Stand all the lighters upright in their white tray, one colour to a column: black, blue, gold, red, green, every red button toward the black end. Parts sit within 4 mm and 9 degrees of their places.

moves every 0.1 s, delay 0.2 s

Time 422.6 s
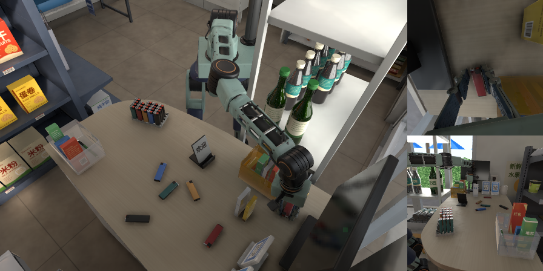C551 R570710337515599495415515551030e519638418

hold
hold
hold
hold
R500500500500500500483
hold
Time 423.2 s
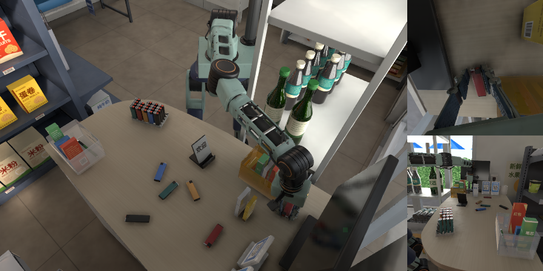C551 R569709337515599495415515551030e519637418

hold
hold
hold
hold
hold
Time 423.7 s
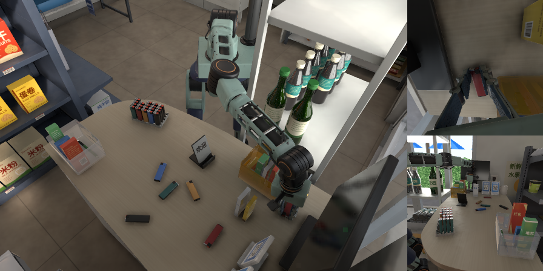C551 R569709337515599495415515551023e519637418

hold
R500491500
R500481500
R500467500
R500457500499500500500
R500452500498500500500
R499451501498500499500e496478504
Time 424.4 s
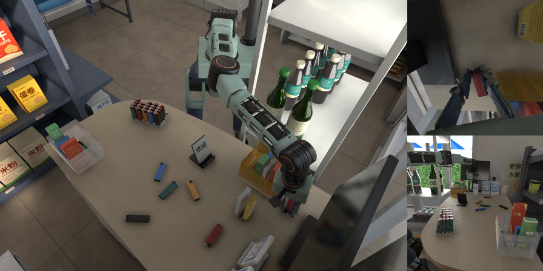C551 R570699337515599495415515551023e518630419

R498452500497500499500e493481505
R495453500496500499500
R492453501495499498500
R488455502494499498500
R477463506495497499500
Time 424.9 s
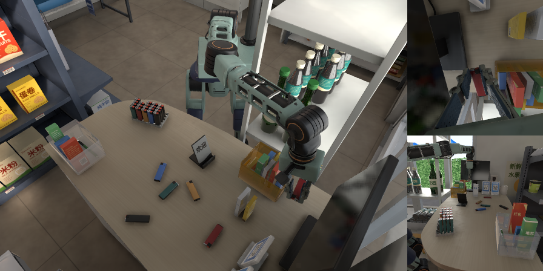C551 R568672338516598488416520550023e513617422

R466474511497495499500e461487513
R459485515499494499500e457494514
R456492516500493500500e458497516
R456498518501492501500e461499516
R455502519502491501500e464500517
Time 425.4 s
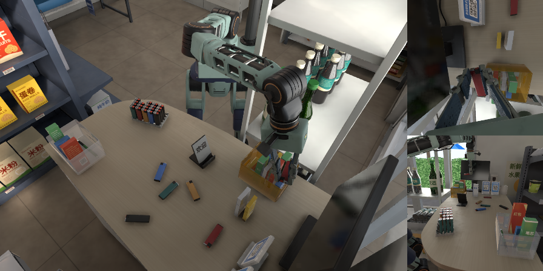C551 R552657343519596482412525541023e492610430

R457504520502489501500e467503517
R458505522501487501500e466506518
R460507525501486501500e467507519
R461509527502484502500e471507519
R462509527502482502500e474508518
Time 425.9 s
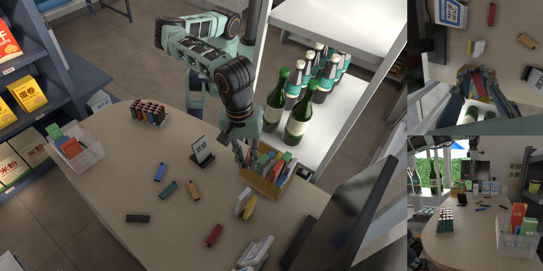C551 R528659355520597487405522523023e472611441

R464510528502481502500e476508518
R465511529502480502500e478508518
R465512530502479503500e479509519
R466512530502478503500e481509518
R467512531503478502500e481510520
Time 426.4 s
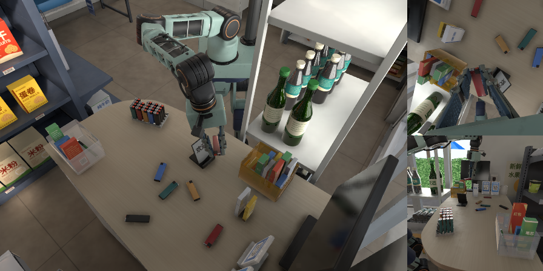C551 R508664371519598496402518488023e458616452

R469513531503478502500e484501521
R469514532502477503500e485495524
R469514531502477503500e486497524
R469516531502477502500e488493525
R470518530502478502500e488495526
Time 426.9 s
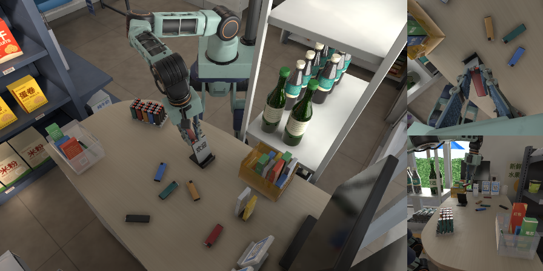C551 R490672389513599507415515449023e448617466

R471519531502479503500e487504524
R472523529502479502500
R475528526502481502500
R482534519501486502500e490518516
R489541512501491501500e492521510
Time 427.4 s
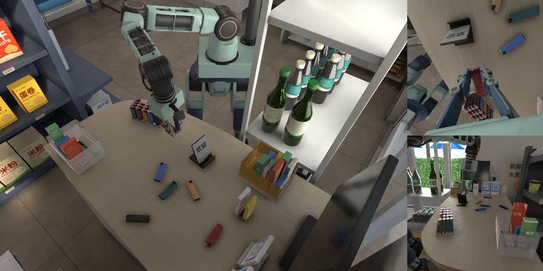C551 R474683405505599514442515420023e441620479

R494546506e495522503
R498544501e497521499
R501532500e498516499
R501518500e499508500
R500510500e499506501
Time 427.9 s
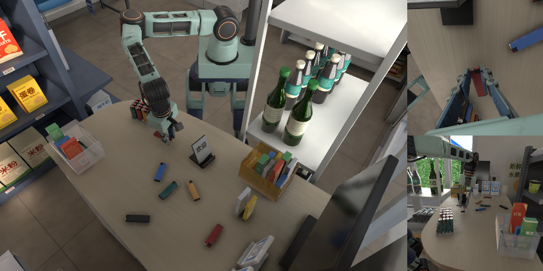C551 R469706410502599517452516414023e439631481

R500506500499500500511
hold
hold
hold
hold
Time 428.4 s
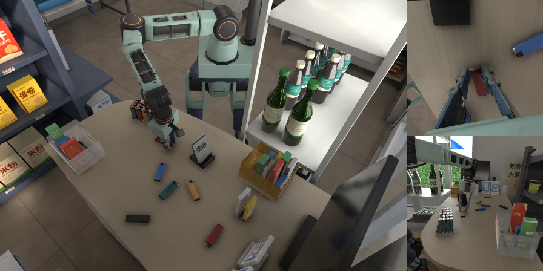C551 R470710410502599515452514414034e438633481

hold
R500491498
R502484493499497500500
R512486474497487500500e508497479
R522492453495478500500e516500461
R527496441493474501500e522501453
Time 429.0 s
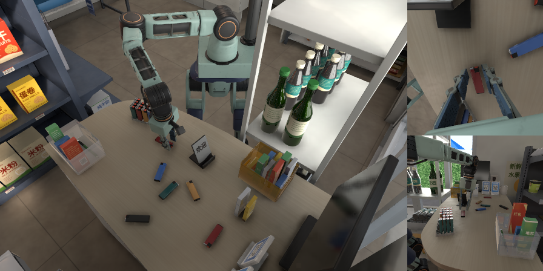C551 R471705405501599513459512409034e440631477

R526498440493472502500e525503454
R526499440493472502500e528505455
R526500441493473502500e530502459
R527500440493472503500e534500460
R526499440493472505500e537501462
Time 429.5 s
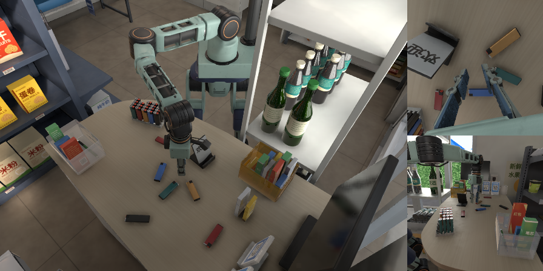C551 R486703372495600502510502400034e455632451

R526499440493472505500e541503462
R526500440493472506500e544504465
R526500440494472507500e550505467
R526500441494473507500e554505470
R523502446495476507500e558507474
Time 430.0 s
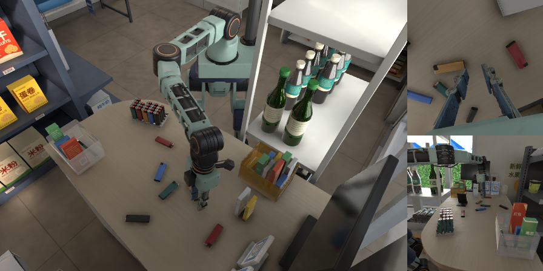C551 R500702339488599488559497420034e480634430

R520504451495478507500
R513508468496486505500
R503509488497495503500
R498506497
hold
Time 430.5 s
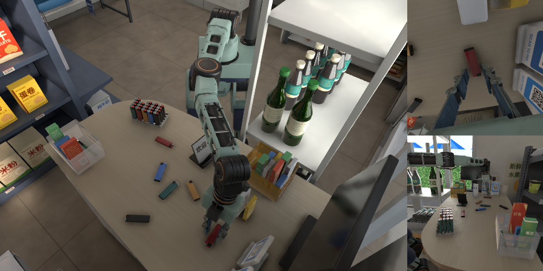C551 R509705319485597479581501442034e505638420

hold
R499500500
hold
R500504500
R500509500
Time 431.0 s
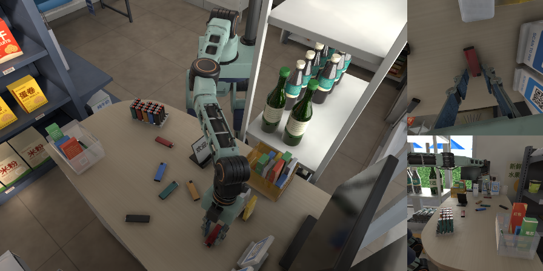C551 R508706319484596478581500442034e504638420

R500510500
R500508500500500500480
R500504500
hold
hold
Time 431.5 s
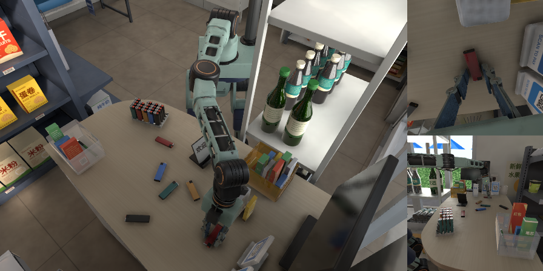C551 R508709319484596478581500442025e504640420

hold
hold
hold
R500494500
R500484500500501500500
R496471504498514496500
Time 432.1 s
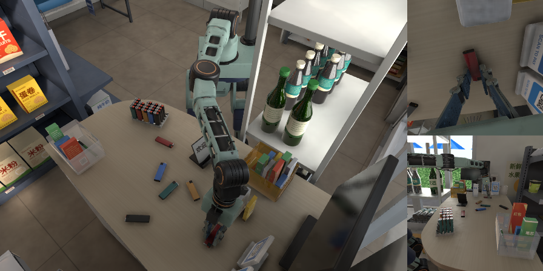C551 R509709319484596478581500442022e504639420

R492462510497531491500e480482507
R487462514496539488500e474482509
R486466515497542487500e474483512
R484471520498541487500e470485514
R481475524498540488500e464487518
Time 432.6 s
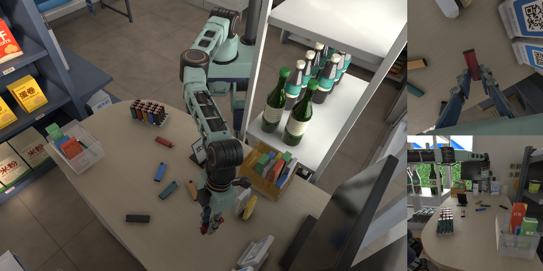C551 R504691324488597479538485409022e493630424

R476481530498540488500e457492522
R472484534499541488500
R468489539500541488500
R465491543501542488500e455495537
R461493547502542487500e455499542
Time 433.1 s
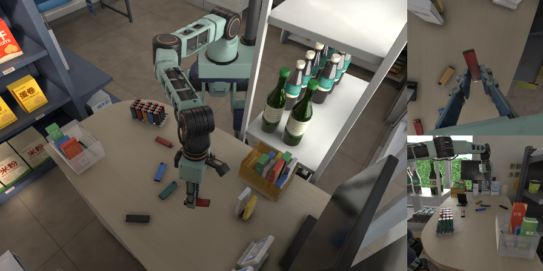C551 R491681342494598480460480411022e469624439

R460495549502542487500e458499545
R459497551502542488500e461500549
R458498552503541489500e466501551
R457500552504541489500e471501551
R457501553505541489500e475501553
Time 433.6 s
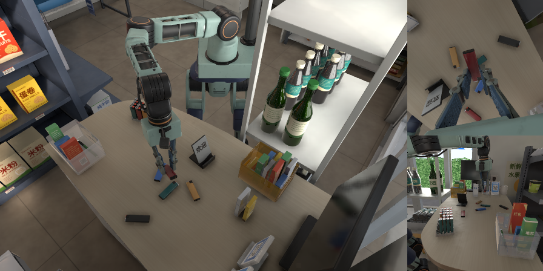C551 R469679369502598482406496467022e447623465

R459503552505541489500e480502551
R460504550505542489500e484503551
R460506549506543489500e488504550
R462508546506542490500e492503545
R466511542507541490500e495503538
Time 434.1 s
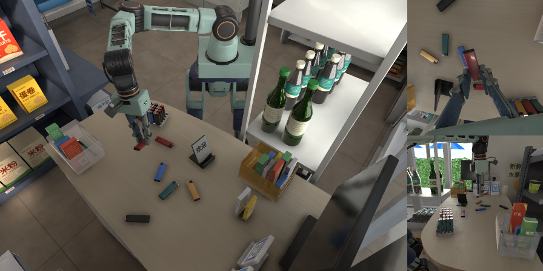C551 R447681398509598485412515546022e436625495

R469514538508541490500e498501533
R472519533509542491500e499504527
R477522528509543491500e499507521
R482527522509542491500e499508515
R485532517510541492500e499509509
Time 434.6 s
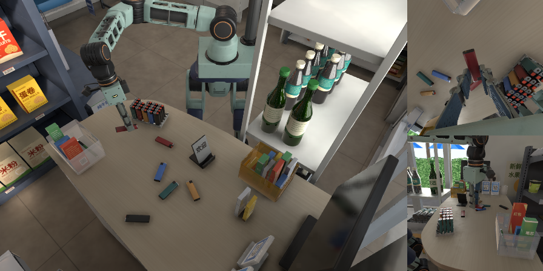C551 R431689418517598488476516596022e435627512

R488536513510539493500e499511506
R490536511509536494500
R494528508505523496500
R498517503502509498500
R500509501
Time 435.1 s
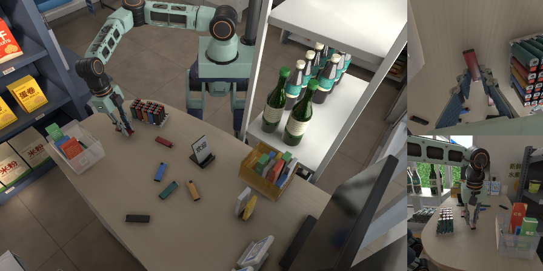C551 R425707425522597490541500591022e434633516

R500506500500500501511
R500504500
hold
hold
hold
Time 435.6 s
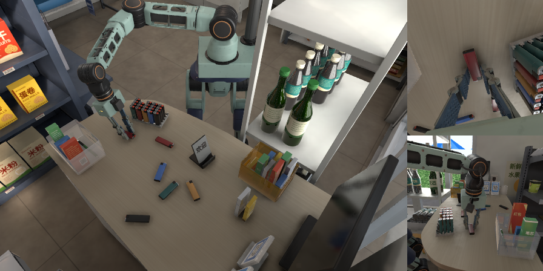C551 R425711425522597490543500590034e434634516

hold
R500491499500499500497
R501484495499495501500e500496496
R505485482496481505500e500497487
R509492469493466509500e499500473
R511495462492459511500e500500469
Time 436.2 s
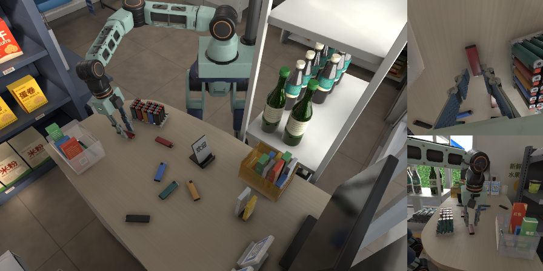C551 R425706422520597490530504595031e434632513

R511498462493458511500e501502466
R511499462494458510500e503500466
R511499462495458510500e505499465
R510499463496458511500e506501466
R511498462496457511500e507501466
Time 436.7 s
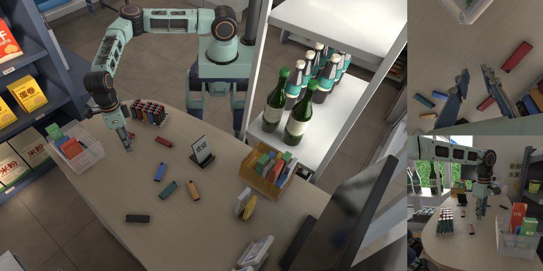C551 R431704401509599490452513587031e435632494

R511499462497457511500e509499464
R511500463499458511500e512499464
R511499463500459510500e514499465
R510498463500458510500e516497463
R510498462501457511500e519496462
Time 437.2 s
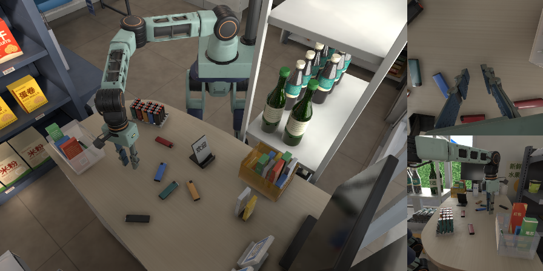C551 R437703380497600491403499524031e441632474

R510499463502458511500e520499465
R511499462503458510500e523500464
R511500462504458511500e526502463
R511500463505458511500
R510499464506459510500
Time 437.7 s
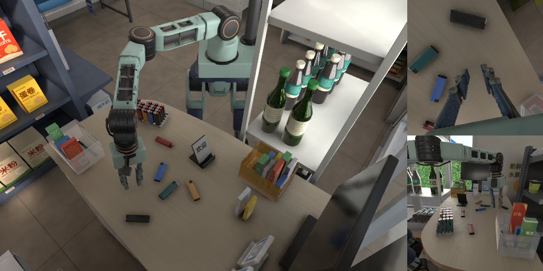C551 R442702359486599491418483445031e454632453

R510499464507461510500
R510500465507462510500
R509503468507465509500
R507505472507470508500
R504508483504482506500
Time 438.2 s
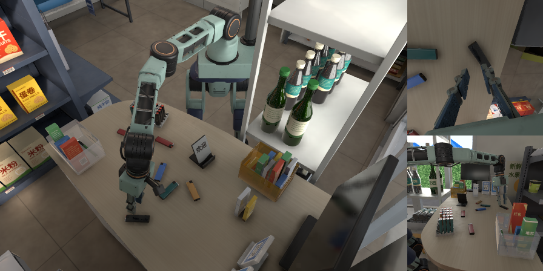C551 R448702340476597491479486403031e475634433

R501509494
R497506500
hold
hold
hold
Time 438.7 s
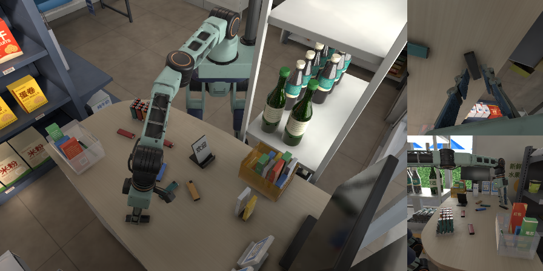C551 R449705335472596491495489401031e483637428

R500501500
R500502500500499500500
R500504501
R500505501500499499500
R500506500
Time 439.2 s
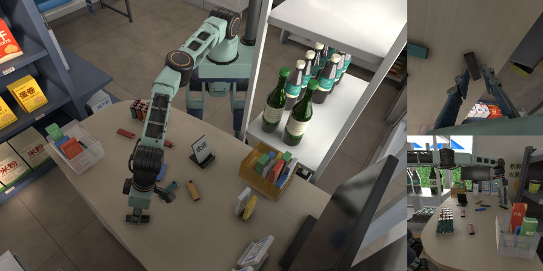C551 R449706335472596491496489401031e482637429

R500506499500500500500
R500506500
R500505500
R500505500
R500504500
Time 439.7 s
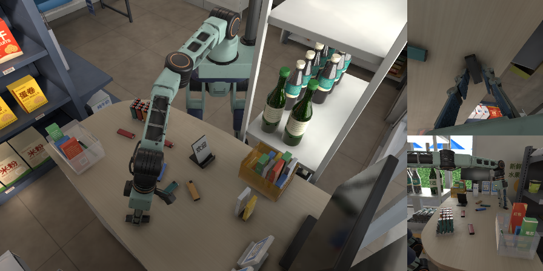C551 R449709335473596490496489401031e482638429

R500500500
hold
hold
hold
hold
hold
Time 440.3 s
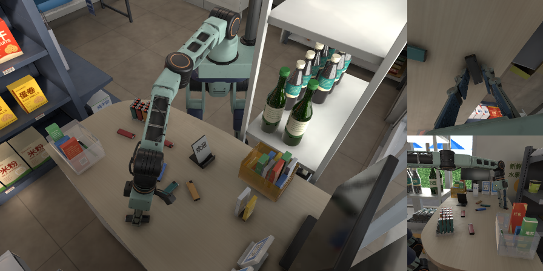C551 R449709335473596490496489401031e482638428

R500500500500500500483
hold
hold
hold
hold
hold
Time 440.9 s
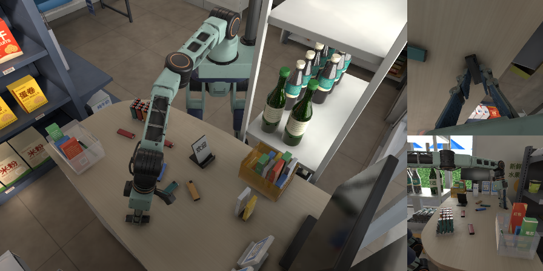C551 R449709335473596491496489401023e482638429

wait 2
R500492500
R499484502500503499500
R496483514499517497500
R493488527499531494500
R490494534499539493500
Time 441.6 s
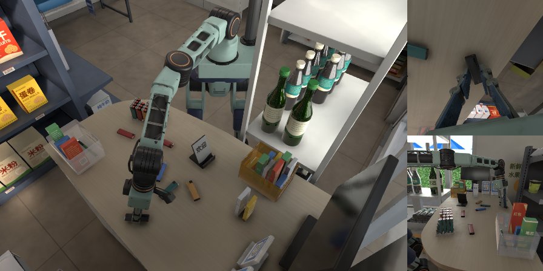C551 R449705336474596491491489401022e480635430

R491498535500541494500e480497513
R491501536502542495500e483501513
R491501536502543496500e484500511
R491501536503542498500e485499512
R490501536504542499500e486501512
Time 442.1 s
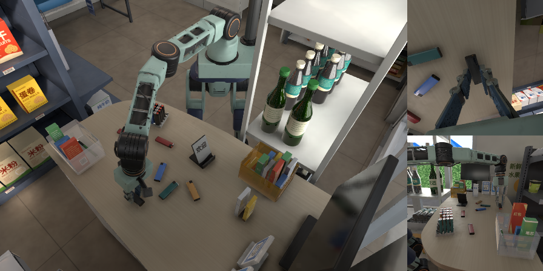C551 R444702355482598506425491434022e469632438

R491501535505542500500
R491502534505541502500
R491505532506538503500
R492509529506533503500
R496511517504520502500e494508506
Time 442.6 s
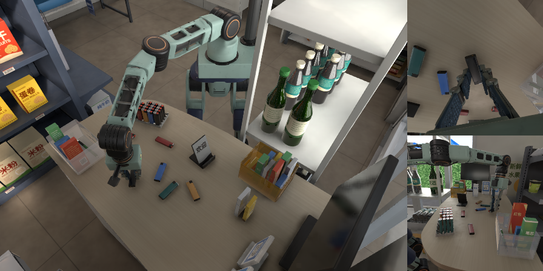C551 R439704374493597522401491507022e461632444

R499510506e497509503
R501508500500501500500
R500507499500500500511
hold
hold
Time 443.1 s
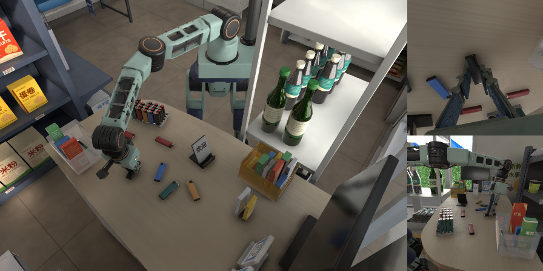C551 R437709380497596528406489531023e459635446

hold
hold
hold
R500493500
R501483500
R506471502
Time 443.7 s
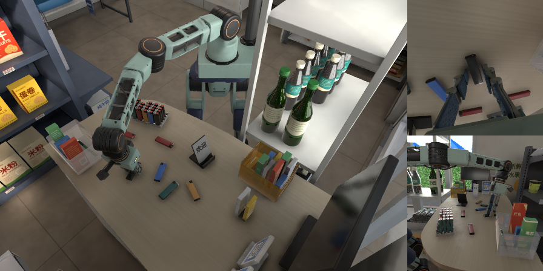C551 R437708380497596528405489530034e460635446

R513463505
R519460507
R522465508e499467511
R515480506
hold
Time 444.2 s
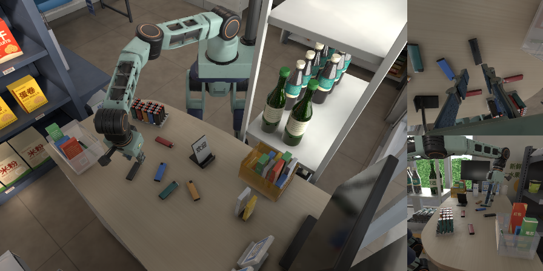C551 R445690383497596527405488530034e458621450

R500501500
hold
hold
R503500498500499500500
R509499496500496500500
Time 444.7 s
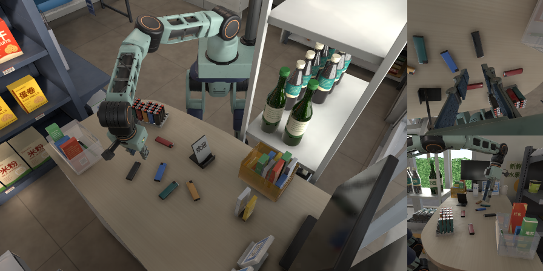C551 R446688383497596527405489530034e458619451

R517498493499492499500e508488495
R525498491499488498500e513482493
R533498491500485498500e517479492
R540498491500483497500e522475491
R543498493500482496500e526471491
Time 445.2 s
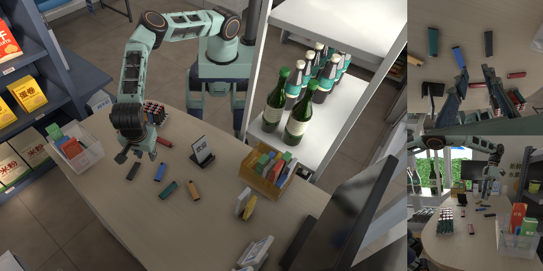C551 R457688379495596526401491513034e463612448

R544498496500482495500e529468493
R544498499499483495500e533464496
R541496502498485495500e535464499
R538494504497487494500e536463503
R532491504496489494500e537463507
